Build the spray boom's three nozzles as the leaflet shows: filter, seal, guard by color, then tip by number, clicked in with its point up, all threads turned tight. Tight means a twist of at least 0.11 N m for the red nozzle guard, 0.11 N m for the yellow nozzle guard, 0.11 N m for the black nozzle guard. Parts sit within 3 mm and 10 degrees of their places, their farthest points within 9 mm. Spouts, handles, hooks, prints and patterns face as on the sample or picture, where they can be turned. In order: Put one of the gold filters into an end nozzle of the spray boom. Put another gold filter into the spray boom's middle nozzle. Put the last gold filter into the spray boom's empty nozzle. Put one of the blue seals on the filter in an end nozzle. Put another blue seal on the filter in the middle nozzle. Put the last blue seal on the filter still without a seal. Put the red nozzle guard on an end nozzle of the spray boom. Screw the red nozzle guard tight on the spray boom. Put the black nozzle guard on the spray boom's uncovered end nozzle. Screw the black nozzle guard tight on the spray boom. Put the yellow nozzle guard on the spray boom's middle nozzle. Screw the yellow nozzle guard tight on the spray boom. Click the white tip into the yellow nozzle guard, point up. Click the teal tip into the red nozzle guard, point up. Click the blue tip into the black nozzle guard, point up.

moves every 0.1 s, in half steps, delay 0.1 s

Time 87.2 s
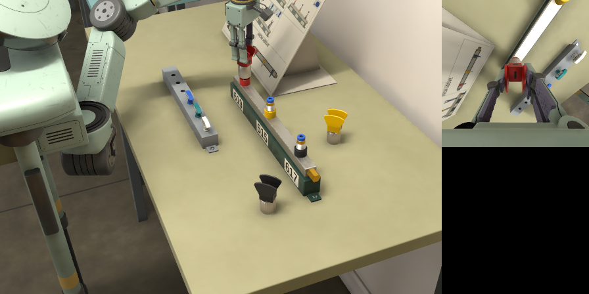C537 R509686600500600500455500411032e424657597

R500500500500482500500
hold
hold
R499500498500500500510
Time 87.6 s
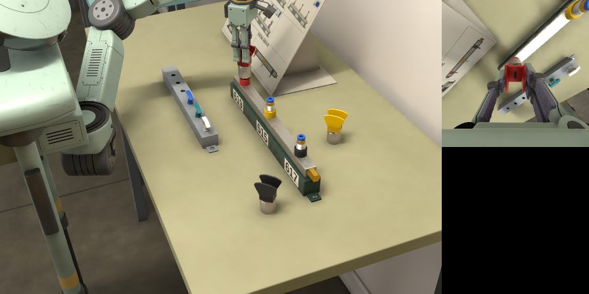C537 R509686600500600500462500407032e424656597

hold
hold
hold
R501500502500514500527
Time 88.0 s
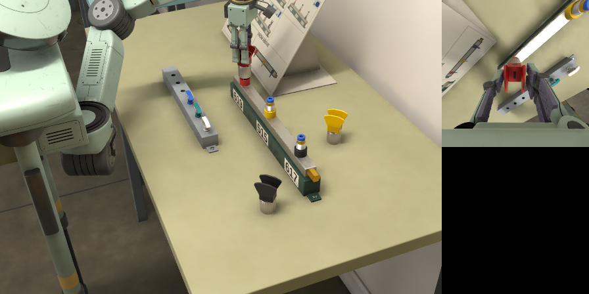C537 R509686600500600500462500407043e424656597

R500500500500540500500
R500500500500568500500
R500500500500590500500
R500502500500600500500
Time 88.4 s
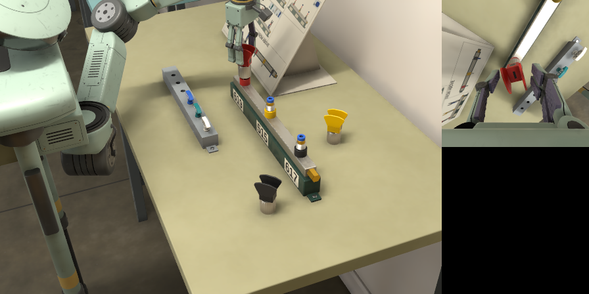C537 R508686600500600500432500427065e425659599

R500502500500606500500e515530516
R500500500500608500500e513520510
R500500500500606500500e509510505
R500500500500606500500e503504501
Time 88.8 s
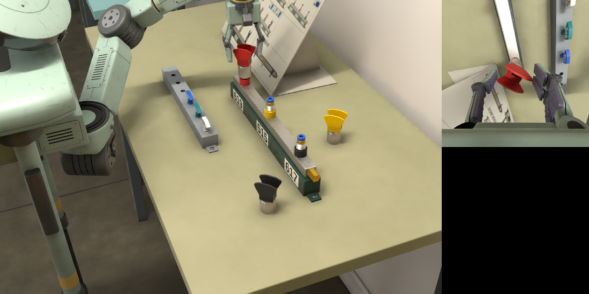C537 R508686600500600500400500506070e428666602

R500500500500608500500e502498499
R500500500500606500500e502498499
R500500500500606500500e502498499
R500500500500606500500e502500499
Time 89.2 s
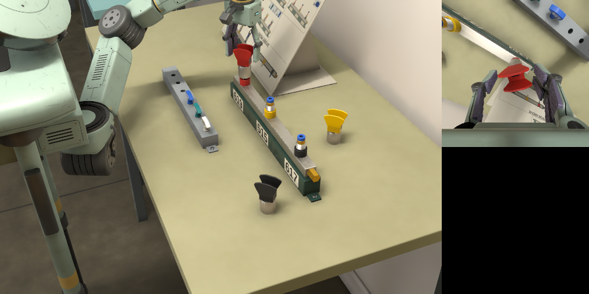C537 R508686600500600500427500568070e428666602

R500500500502608499500e500498500
R500500500502606499500e500498500
R500500500500598500500e500498500
R500500500500582500481e502500499
